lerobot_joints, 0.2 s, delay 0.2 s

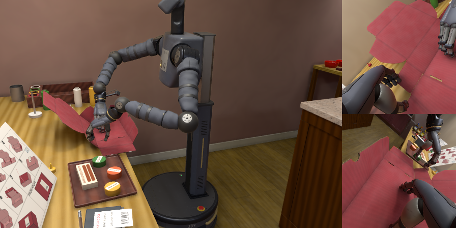R joints 70 32 -104 93 93 -33 -36, 461 -22 794, 1 2 -100, 5 100 2, 96, tips 15 -13 123, 21 106 124, 4 107 124, -13 107 121, -28 104 102. L joints 13 45 -27 115 33 -59 19, 505 221 844, 11 -4 -99, -93 34 -11, 47, tips 15 -16 124, 21 -78 125, 4 -77 125, -12 -79 122, -28 -81 109. Torso joints 714. Base. Camera 554 1522 1480, -28 -89 -37, -96 29 2
{"right_j1.pos": 70.0, "right_j2.pos": 32.2, "right_j3.pos": -103.7, "right_j4.pos": 93.0, "right_j5.pos": 93.1, "right_j6.pos": -32.7, "right_j7.pos": -35.9, "right_grip.pos": 100, "right_thumb_x.pos": 14.7, "right_thumb_y.pos": -12.7, "right_thumb_z.pos": 122.7, "right_index_x.pos": 21.0, "right_index_y.pos": 105.6, "right_index_z.pos": 124.2, "right_middle_x.pos": 4.3, "right_middle_y.pos": 107.0, "right_middle_z.pos": 123.9, "right_ring_x.pos": -12.7, "right_ring_y.pos": 106.5, "right_ring_z.pos": 121.5, "right_little_x.pos": -28.1, "right_little_y.pos": 104.3, "right_little_z.pos": 102.3, "left_j1.pos": 12.6, "left_j2.pos": 45.1, "left_j3.pos": -27.4, "left_j4.pos": 114.7, "left_j5.pos": 33.2, "left_j6.pos": -58.6, "left_j7.pos": 19.4, "left_grip.pos": 49, "left_thumb_x.pos": 15.0, "left_thumb_y.pos": -15.8, "left_thumb_z.pos": 124.3, "left_index_x.pos": 20.7, "left_index_y.pos": -77.8, "left_index_z.pos": 125.2, "left_middle_x.pos": 3.8, "left_middle_y.pos": -77.5, "left_middle_z.pos": 125.2, "left_ring_x.pos": -12.4, "left_ring_y.pos": -78.6, "left_ring_z.pos": 121.6, "left_little_x.pos": -27.7, "left_little_y.pos": -80.6, "left_little_z.pos": 109.3, "t1.pos": 714.1, "forward.pos": 0.0, "left.pos": 0.0, "turn_left.pos": 0.0}

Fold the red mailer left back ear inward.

{"right_j1.pos": 69.7, "right_j2.pos": 31.3, "right_j3.pos": -104.4, "right_j4.pos": 91.5, "right_j5.pos": 93.0, "right_j6.pos": -33.6, "right_j7.pos": -35.9, "right_grip.pos": 100, "right_thumb_x.pos": 15.2, "right_thumb_y.pos": -12.3, "right_thumb_z.pos": 122.9, "right_index_x.pos": 21.0, "right_index_y.pos": 105.7, "right_index_z.pos": 124.7, "right_middle_x.pos": 3.3, "right_middle_y.pos": 106.0, "right_middle_z.pos": 126.9, "right_ring_x.pos": -12.7, "right_ring_y.pos": 106.5, "right_ring_z.pos": 121.5, "right_little_x.pos": -27.5, "right_little_y.pos": 103.9, "right_little_z.pos": 102.5, "left_j1.pos": 11.9, "left_j2.pos": 43.4, "left_j3.pos": -24.7, "left_j4.pos": 112.6, "left_j5.pos": 27.6, "left_j6.pos": -60.5, "left_j7.pos": 25.7, "left_grip.pos": 49, "left_thumb_x.pos": 15.1, "left_thumb_y.pos": -16.3, "left_thumb_z.pos": 124.5, "left_index_x.pos": 20.7, "left_index_y.pos": -77.1, "left_index_z.pos": 125.5, "left_middle_x.pos": 3.8, "left_middle_y.pos": -78.0, "left_middle_z.pos": 124.5, "left_ring_x.pos": -12.5, "left_ring_y.pos": -78.7, "left_ring_z.pos": 121.6, "left_little_x.pos": -27.6, "left_little_y.pos": -80.5, "left_little_z.pos": 109.4, "t1.pos": 713.3, "forward.pos": 0.0, "left.pos": 0.0, "turn_left.pos": 0.0}
